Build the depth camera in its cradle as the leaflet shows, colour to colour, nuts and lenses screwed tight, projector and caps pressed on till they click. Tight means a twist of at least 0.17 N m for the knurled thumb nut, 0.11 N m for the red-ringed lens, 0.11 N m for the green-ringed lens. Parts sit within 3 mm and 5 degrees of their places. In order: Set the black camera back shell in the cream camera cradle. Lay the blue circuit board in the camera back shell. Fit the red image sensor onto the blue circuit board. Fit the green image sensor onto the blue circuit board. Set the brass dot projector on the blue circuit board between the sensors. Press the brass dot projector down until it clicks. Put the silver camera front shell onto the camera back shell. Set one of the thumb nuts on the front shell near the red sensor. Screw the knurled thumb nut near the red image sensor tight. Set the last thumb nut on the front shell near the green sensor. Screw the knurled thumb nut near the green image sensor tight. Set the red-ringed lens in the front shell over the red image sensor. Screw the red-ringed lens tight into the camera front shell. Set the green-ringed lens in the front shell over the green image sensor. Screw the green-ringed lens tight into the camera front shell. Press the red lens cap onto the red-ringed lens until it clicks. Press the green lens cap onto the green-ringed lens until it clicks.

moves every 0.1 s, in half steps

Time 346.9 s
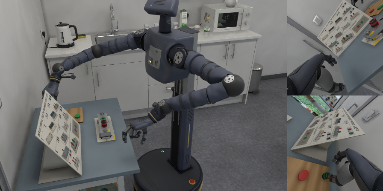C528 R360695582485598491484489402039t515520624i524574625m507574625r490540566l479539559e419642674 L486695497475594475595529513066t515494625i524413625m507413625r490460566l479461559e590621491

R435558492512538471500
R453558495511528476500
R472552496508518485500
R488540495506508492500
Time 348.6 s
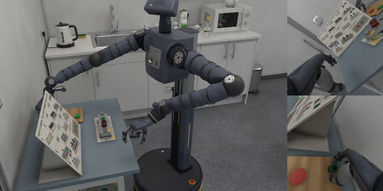C528 R352716581500600500465500406039t515520624i524574625m507574625r490540566l479539559e421647646 L486695497475594475595529513066t515494625i524413625m507413625r490460566l479461559e590621491

Ri500496500
Rt500505500i500496500m500495500
Rt500504500i500494500m500495500
Rt500504500m500495500
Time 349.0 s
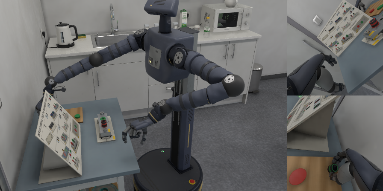C528 R352716581500600500465500406028t515526624i524569625m507568625r490540566l479539559e421647646 L486695497475594475595529513066t515494625i524413625m507413625r490460566l479461559e590621491

Rt500504500i500495500m500495500
Rt500499500i500494500m500499500
hold
Rt500506499i499498500m499496499
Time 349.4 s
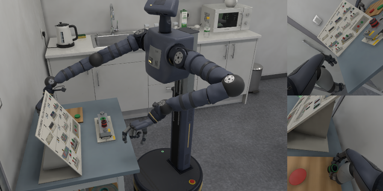C528 R352716581500600500465500406025t515525625i524564626m507566626r490540566l479539559e421647646 L486695497475594475595529513066t515494625i524413625m507413625r490460566l479461559e590621491

Rt501515496i499497498m499493497r500501498l500500498
Rt501515497r500500497l501500497
Rt501515496i499495498m500493497r500500497
Ri499494498r500500497l501501497
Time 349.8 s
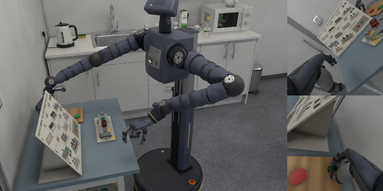C528 R352716581500600500465500406022t515528624i524565625m506565625r490540563l479539557e421647646 L486695497475594475595529513066t515494625i524413625m507413625r490460566l479461559e590621491

Rt501514496i499493498m500492497r500500497
Rt501515496l500500498
R500496500r500501497l500500498
R500474500t501516496l500500498
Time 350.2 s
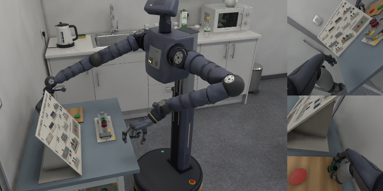C528 R352716581500600500465500406022t515528624i524564625m506565625r490540560l479540554e421647646 L486695497475594475595529513066t515494625i524413625m507413625r490460566l479461559e590621491

R504450501499494504500i498493498m500491497r500501497l500501498
R521436502496478514500t501517495i498492498l500501498
R539432505492462523500r500501498
R552432507492450528500t501518494m499490496l500501499
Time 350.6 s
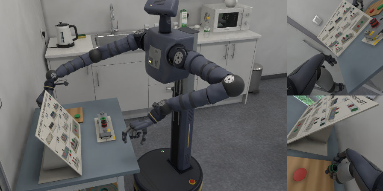C528 R355703581490599497480495402021t515528624i523564625m507565625r490541557l478541552e418644661 L486695496475594475595529513066t515494625i524413625m507413625r490460566l479461559e590621491

R560436505494440529500t501520494i499491497m499489496r500501499
R563448502498434528500t501519494r499501499
R565462501501432525500
R566476503506432519500
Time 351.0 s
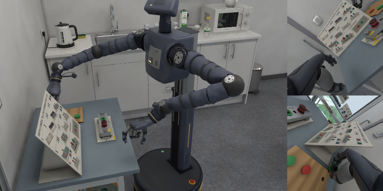C528 R368692582474595487527494404021t515528624i524564625m506565625r490543556l478542551e419643673 L486695497475594475595529513066t515494625i524413625m507413625r490460566l479461559e590621491

R564484504510432518500
R563488502513430517500
R565494501515430516500
R566498499517430516500
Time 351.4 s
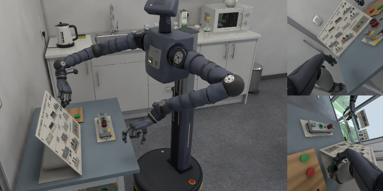C528 R382690582469593480570508429021t515528624i524564625m506565625r489543556l478542551e418641673 L486695497475594475595529513066t515494625i524413625m507413625r490460566l479461559e590621491

R565500501517432516500
R563500502519432513500
R565500499519432513500
R564498497519432513500
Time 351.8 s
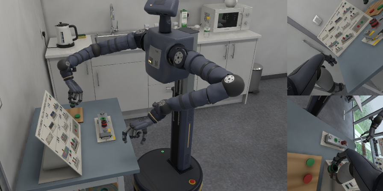C528 R395689583469592477593525474021t515528624i524564625m506565625r489543556l478542551e417638668 L486695497475594475595529513066t515494625i524413625m507413625r490460566l479461559e590621491

R564500497519432513500
R563500496519432513500e494478460
R563500494520432511500e496480453
R559498488521432508500
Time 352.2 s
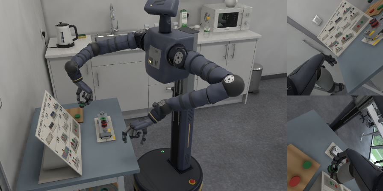C528 R409690582472593474590534526021t515528624i524564625m506565626r489543556l478542551e416635660 L486695497475594475595529513066t515494625i524413625m507413625r490460566l479461559e590621491

R558500485521432506500
R559502480522432504500
R558506476525434499500e510472416
R555516475526434496500e515458410
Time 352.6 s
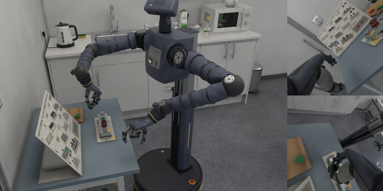C528 R422690578482596478564528572021t515528624i524564625m506565626r489543556l478542551e417631645 L486695497475594475595529513066t515494625i524413625m507413625r490460566l479461559e590621491

R551524476527436492500e523456403
R551532476528436489500e533476402
R549536477529438487500e542494404
R538540482522454489500e539502421
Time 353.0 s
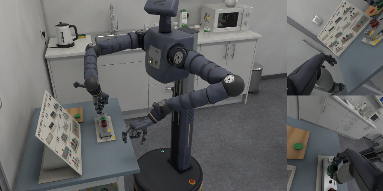C528 R434697574497600494524507597021t515528624i524564625m506565626r489543556l478542551e424626625 L486695497475594475595529513066t515494625i524413625m507413625r490460566l479461559e590621491

R522540489513472494500
R509528495506488498500
R502512499502496499500
hold
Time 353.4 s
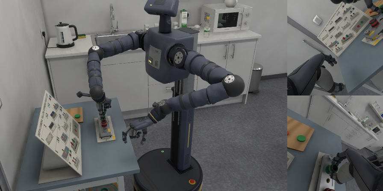C528 R437703572500600500511500599021t515528624i524564625m506565626r489543556l478542551e428627618 L486695497475594475595529513066t515494625i524413625m507413625r490460566l479461559e590621491

hold
R502500499
R502502499
R502504499
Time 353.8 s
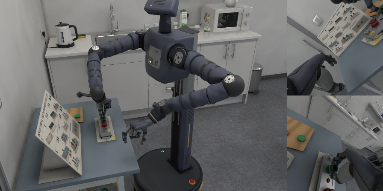C528 R437703572500600500511500599021t515528624i524564625m506565625r489543556l478542551e428628618 L486695496475594475595529513066t515494625i524413625m507413625r490460566l479461559e590621491

R501504502
R501506502
R500506500
hold
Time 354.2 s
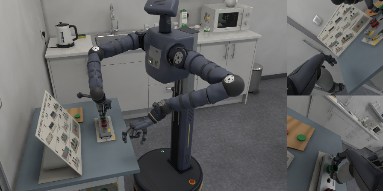C528 R437705572500600500511500599021t515529624i524564625m506565626r489543556l478542551e428628618 L486695497475594475595529513066t515494625i524413625m507413625r490460566l479461559e590621491

R500500500t500519494
hold
hold
hold
Re499512504
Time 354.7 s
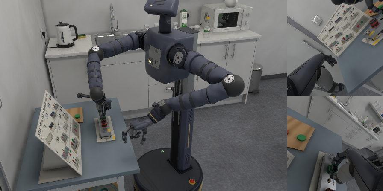C528 R437705572500600500511500599021t515529624i524565625m506565626r489543556l478542551e428628618 L485695497475594475595529513066t515494625i524413625m507413625r490460566l479461559e590621491

Re498522509
Re500528506
R502500499
R502502499e500522508
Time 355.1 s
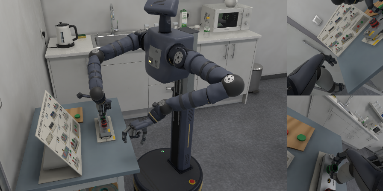C528 R437705572500600500511500599021t515529624i524565625m506565626r489543556l478542551e428633619 L485695497475594475595529513066t515494625i524413625m507413625r490460566l479461559e590621491

R502504499500516500500e500522508
R502502499500536500500
R502502499500564500500
R502502499498592499500
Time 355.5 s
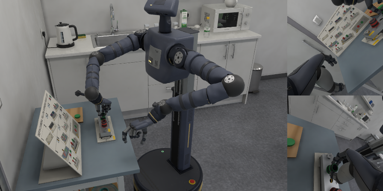C528 R437705572499600500544500590021t515529624i524564625m506565626r489543556l478542551e428637622 L486695497475594475595529513066t515494625i524413625m507413625r490460566l479461559e590621491

R500502500498606499500
R500502500500610500500
R502504499500610500500
R502502499500610500500
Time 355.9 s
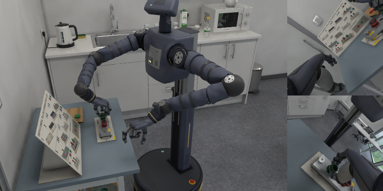C528 R437705572499600500595501530021t515528624i524564625m506565625r489543556l478542551e423641634 L486695497475594475595529513066t515494625i524413625m507413625r490460566l479461559e590621491

R500502500498610499500
R500504500498610499500
R500502500500610500500
R500502500500610500500
